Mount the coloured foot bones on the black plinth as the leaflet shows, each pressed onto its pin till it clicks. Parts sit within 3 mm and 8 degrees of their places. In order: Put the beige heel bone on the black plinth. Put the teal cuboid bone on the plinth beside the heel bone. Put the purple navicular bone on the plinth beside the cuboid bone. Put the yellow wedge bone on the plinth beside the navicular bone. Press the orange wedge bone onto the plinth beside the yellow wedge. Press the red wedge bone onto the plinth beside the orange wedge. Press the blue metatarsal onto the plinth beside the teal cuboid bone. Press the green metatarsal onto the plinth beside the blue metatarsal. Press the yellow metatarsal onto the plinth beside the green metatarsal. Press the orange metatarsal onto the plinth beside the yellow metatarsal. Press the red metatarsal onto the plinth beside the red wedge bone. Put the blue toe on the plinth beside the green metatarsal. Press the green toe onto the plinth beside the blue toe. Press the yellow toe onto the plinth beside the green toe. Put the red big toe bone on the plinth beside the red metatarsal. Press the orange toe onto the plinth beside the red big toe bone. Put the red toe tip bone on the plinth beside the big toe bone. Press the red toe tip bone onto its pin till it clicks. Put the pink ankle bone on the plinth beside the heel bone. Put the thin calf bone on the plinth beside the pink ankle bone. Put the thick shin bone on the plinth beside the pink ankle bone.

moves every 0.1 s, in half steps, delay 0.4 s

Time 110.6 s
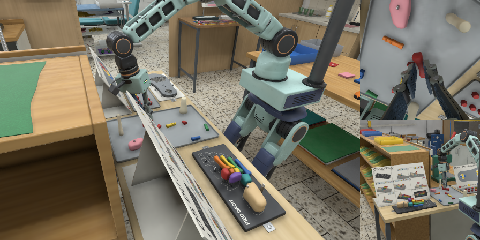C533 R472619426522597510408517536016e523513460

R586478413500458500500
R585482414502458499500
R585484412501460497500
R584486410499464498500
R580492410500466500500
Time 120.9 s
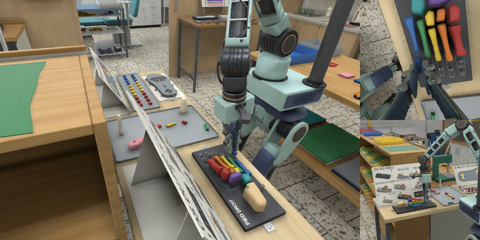C533 R542620386513599505409514461011e548492446

R500516500500500500500
R500518500e486512496
R500518500
R500522500
R500524500
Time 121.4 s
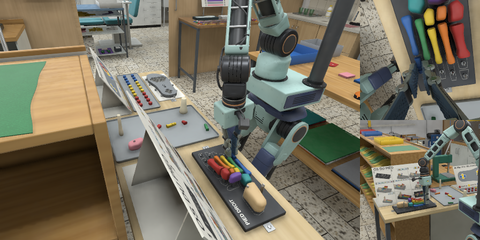C533 R542624386513599506408514462011e547494444

R498522501
R500510500
R500498500
R500494500
hold
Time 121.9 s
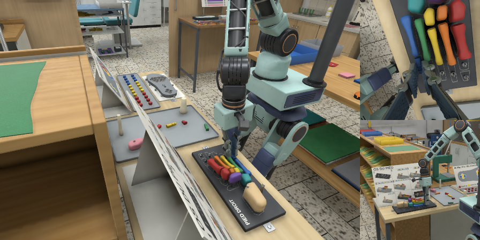C533 R542625386513599505408514462011e545495444

hold
R500500500
hold
hold
hold
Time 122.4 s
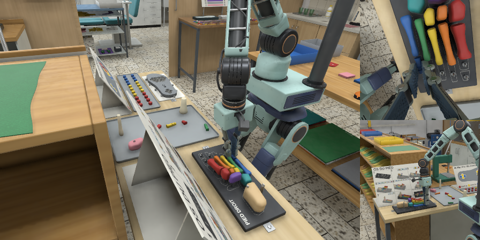C533 R542625386513599506408514462011e546495444

R500500500500500500510
R500500500500500500505
hold
hold
R498492501
R497472502
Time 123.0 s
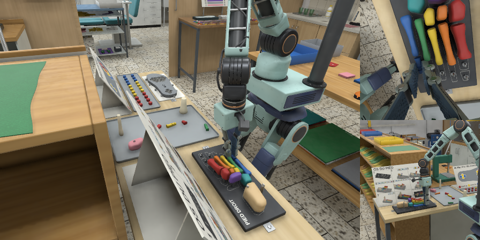C533 R542625386513599506408514462013e546494444

R488458516502502499500
R475464553503506501500
R465478587504512500504
R463492604505520501500
R464502610508524502500
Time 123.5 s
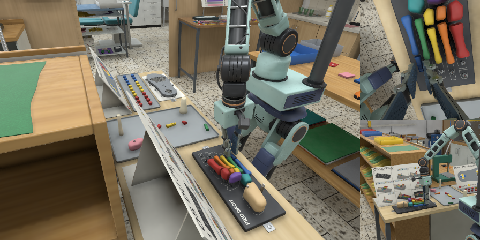C533 R542622386513599506408514462016e547493445

R468510608508522502500
R469514607507520500500
R472518597507514500500
R478520577504510500500
R486522552
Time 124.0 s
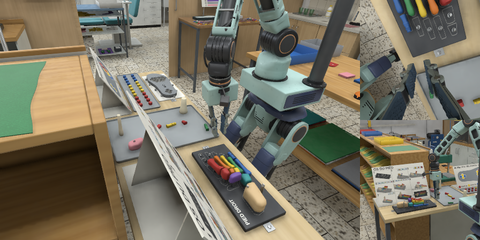C533 R534617409512599508404514476020e551485459

R492518530503502501500
hold
hold
R500500500
hold
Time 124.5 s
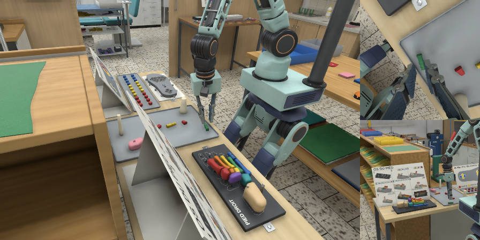C533 R527622432514599510402515488020e551484467

R500506500
R503518501
R503526501
R501524502
R501516502
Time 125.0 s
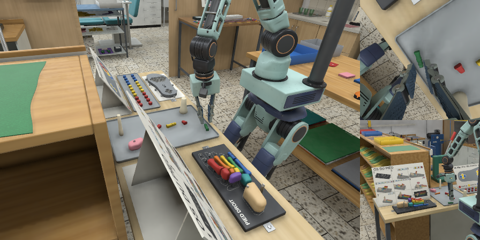C533 R527623433513599511402514489020e550484467

R501508502
hold
hold
R500500500500500500488
hold
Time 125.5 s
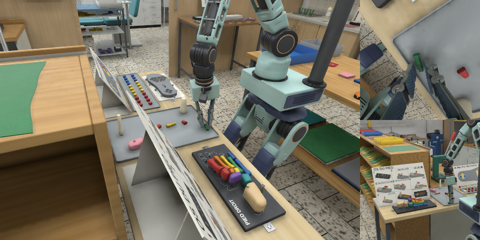C533 R527629433513599511402515489020e547486465

hold
hold
hold
R500500500500500500497
R500500500500500500497
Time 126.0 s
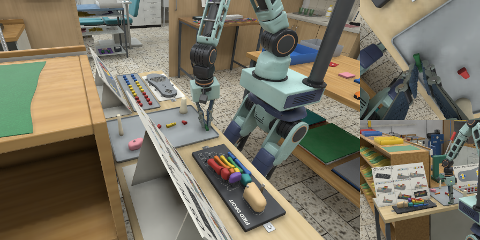C533 R528629433513599511402514489011e547487465

R500500500500500500497
R500500500500500500497
R500500500500500500497
R500500500500500500497
R500500500500500500497
R500500500500500500497
R500500500500500500497
R502500499500500500497
R503492489500498500497
R504484475
R508478449500494500497
R512474424500490500500
R517470409500484500497
R522470409500480500500
R522472406500480500500
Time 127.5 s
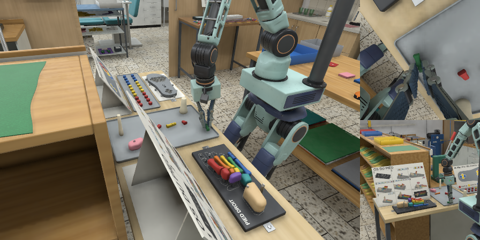C533 R528627431513599511402514488011e548486465

R522476406499480498500
R518484411499482498500
R516496419500488500500
R510508441498494501500
R506514462498496501500
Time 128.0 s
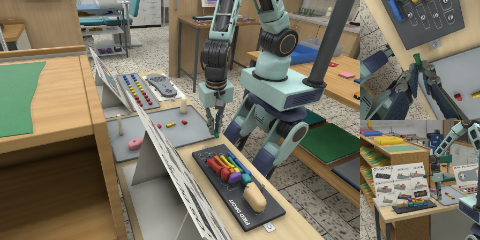C533 R532620408511599513405514473011e549487455

R502510483
Re492506502
hold
hold
R500514500
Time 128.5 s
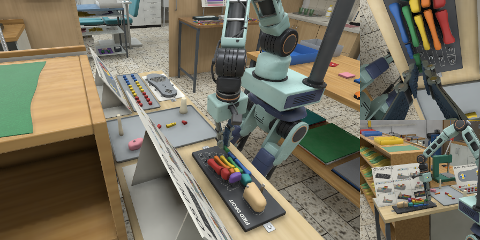C533 R536619389510598515408515464011e547493444

R500526500
R500524500
R500516500
R500508500
hold
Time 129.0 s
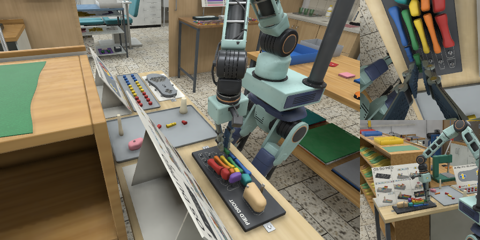C533 R536621389510599514408514463011e546494444

R500500500
hold
R500500500500500500510
R500500500500500500504
hold
hold
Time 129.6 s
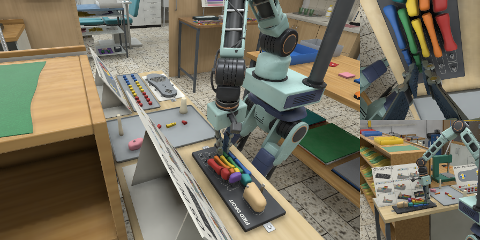C533 R536624389510599514408514463011e545496442

R500498500
R499490498
R499482498497500502500
R500488504484500509500
R500496512475498517485
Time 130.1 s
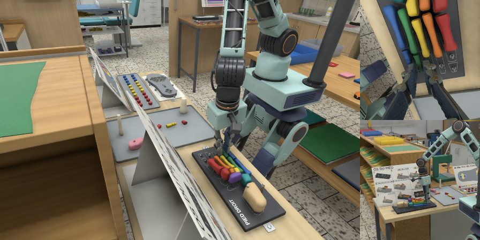C533 R536624389510599514408514463015e545496442

R502498511480498514500
hold
hold
R500504500
R501510502
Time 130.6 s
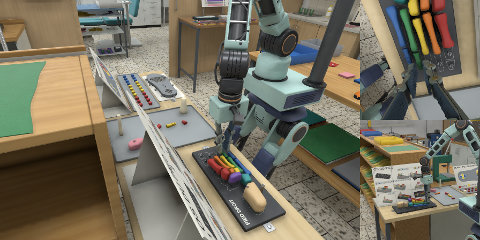C533 R536622390503600504408504462014e549490447

R501520502
R500526500
R500526500
R500528500
hold
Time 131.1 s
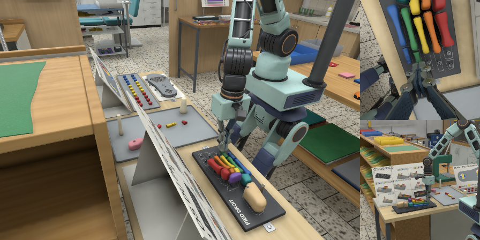C533 R536623390501600501408501461000e551489448

hold
R500508500
R496488505503504501500
R475474526503522501500
R454464549500544500524
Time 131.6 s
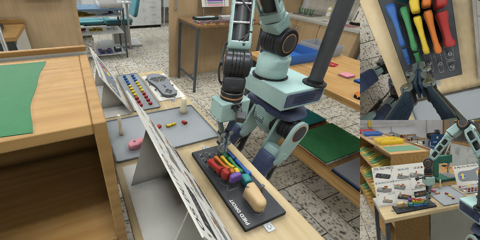C533 R536624390500600499408500461000e550490447

R439476563500556500500
R435488567500564500500
R438494568500566500500
R437496571500566500500
R437498571500564500500
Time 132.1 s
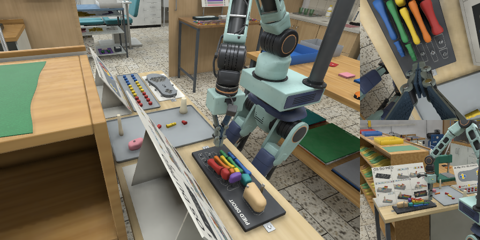C533 R531620395500600500403500477000e552486452

R436502569500564500500
R435504572502564499500
R436508574503560501500
R441512566501550502500
R448518558501542502500
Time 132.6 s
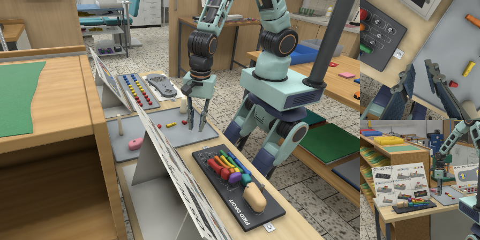C533 R514618414501600500407501538024e553484460

R464522542500528500500
R481522523500514500500
R492512509
R499504503501502502500
hold
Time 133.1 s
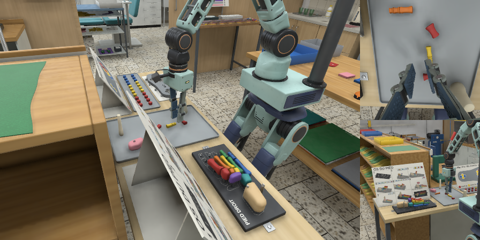C533 R498620433501600500439500579024e548486465

hold
R499514498
R499526498
R499528498
R500520500
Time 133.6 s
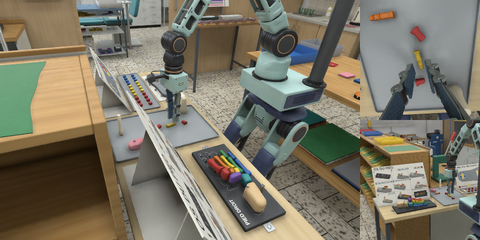C533 R495623436501600500444500583024e545488465

R500510500
R500504500
hold
R501500502500500500483
hold
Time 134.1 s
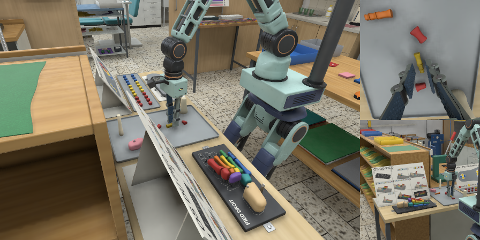C533 R495629436501600500444500583024e542490464

R500500500
hold
hold
hold
hold
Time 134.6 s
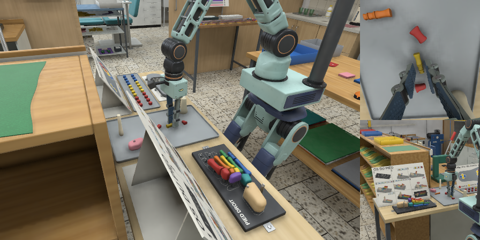C533 R495629436501600500444500583018e542490464

hold
R507488489500490500500
R520478475500478500500
R538474453500460500500
R550476434500446500500
R557476423502436499500
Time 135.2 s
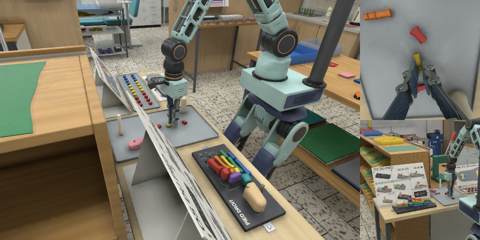C533 R495629435501600500444500583010e542490464

R561476421502432499500
R563478420500430500500
R564480422499430498500
R564482422499430498500
R560484424499432498500e500506484
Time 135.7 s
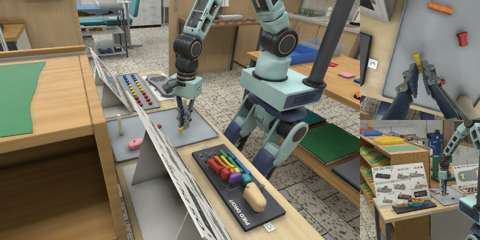C533 R507622420500600501413500549010e548487461

R556490429499436498500e495510482
R549498437499446498500e493512479
R536508454500462500500
R520514475500478500500
R509510488497490499500
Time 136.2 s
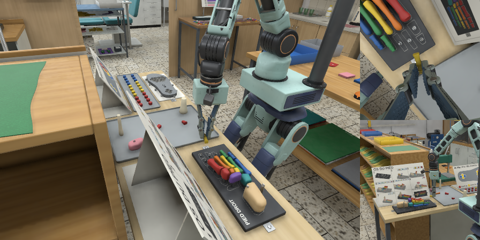C533 R524617399500600501401500485010e552486456

hold
hold
R500500500500500500500
R500502500
R499514498500498500500
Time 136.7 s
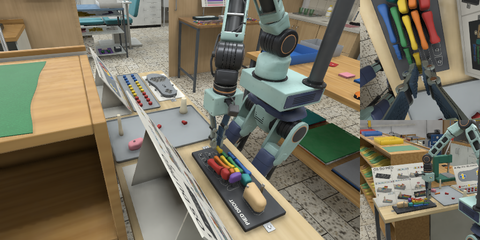C533 R530619390501600501408501460010e550489451

R499526498500496500500
R499526498
R501518502
R501508502
hold
hold
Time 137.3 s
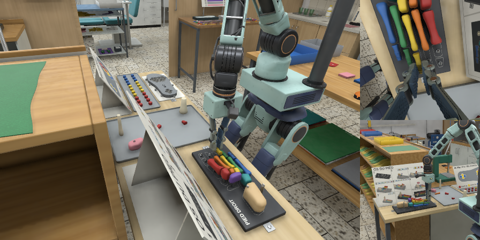C533 R530622390501600501409501459010e548490450

R500500500500500500510
R500500500500500500505
hold
hold
R500500500
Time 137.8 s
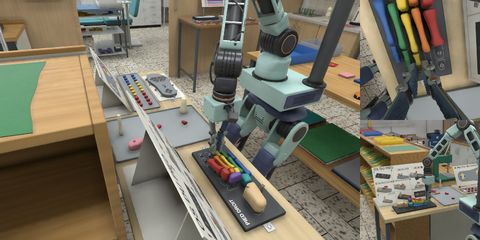C533 R530624390501600501409501459010e548491448

R500490500
R500482500
R498486504
R498496508
hold
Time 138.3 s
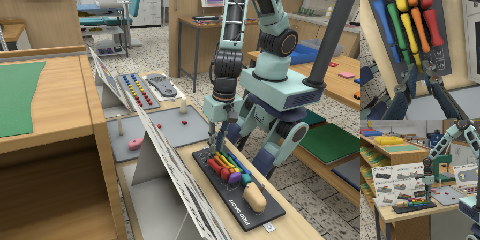C533 R530624390501600500409501459015e548491449

R499500503
R500500500500500500484
hold
hold
hold
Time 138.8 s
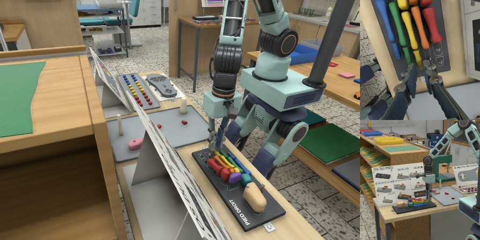C533 R530622391501600500409501459016e549490450

hold
R500508500
R500518500
R500526500
R500526500
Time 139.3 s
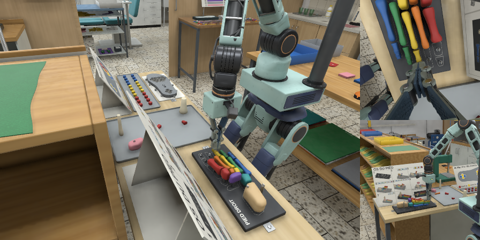C533 R530622391501600500409501459000e549490450

R501528502
R500526500
hold
hold
R498504501
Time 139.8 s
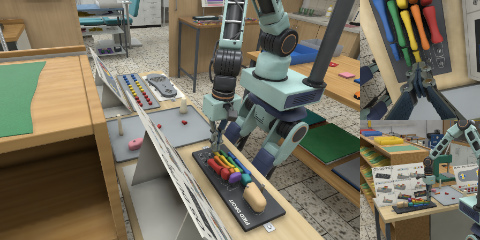C533 R530624391500600500409500459000e548491449

R492484507503504501500
R461468529503518501500
R431464553500532500531
R412478567499544498500
R407492572500552500500
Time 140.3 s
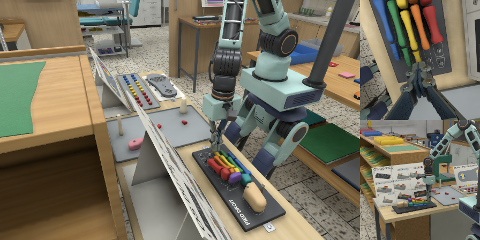C533 R530624391501600500409501459000e548491450

R408498576500556500500
R410502577500556500500
R412504576500554500500
R414508575501552502500
R419512572501544502500
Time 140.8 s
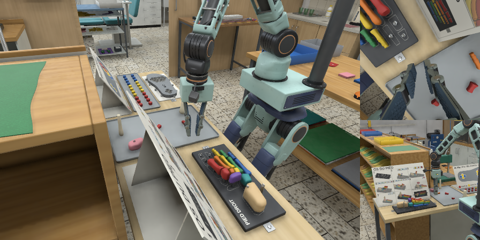C533 R510618407501600500400501495026e547488459

R427516562501534502500
R450520542500522500500
R469520527501512502500
R488512511501504502500
hold
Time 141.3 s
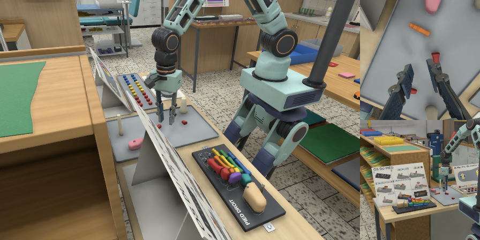C533 R487620427501600500408501540031e541491466

R500500500
hold
R500502500
R500514500
R501526502
R501526502
R502518499
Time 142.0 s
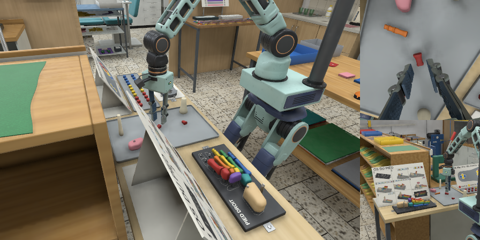C533 R481623432501600500412501548031e537495467

R501512497
hold
hold
R500500500500500500469
hold
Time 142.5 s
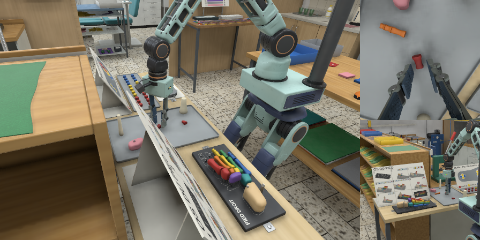C533 R482628432501600500412501548031e535497467

hold
hold
hold
hold
hold
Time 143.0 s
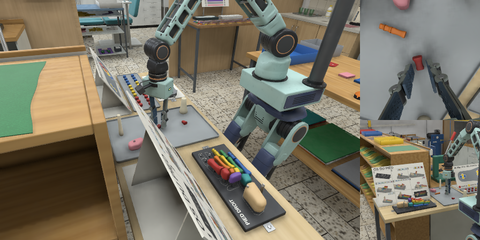C533 R482629432501600500412501548024e534498466

hold
R510488490500496500500
R525478474500488500500
R544474452500474500500
R556474433500462500500e523482484
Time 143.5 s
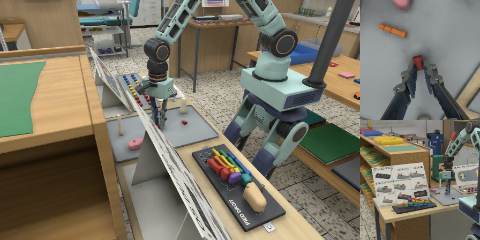C533 R482629432501600500412501548016e534498466

R565474424502454499500e521484481
R566474418502452499500
R567474416500450500500
R567474416499450498500
R567476416499452498500
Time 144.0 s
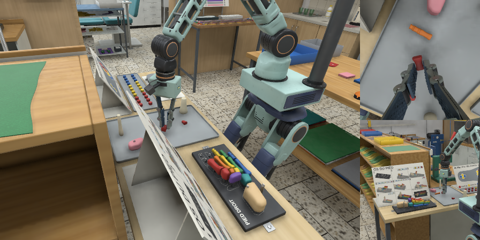C533 R490623422500600500405500531016e539493464

R564482415499454498500
R563492420500460500500
R556500433500466500500
R539508452499476498500
R524514473499488498500
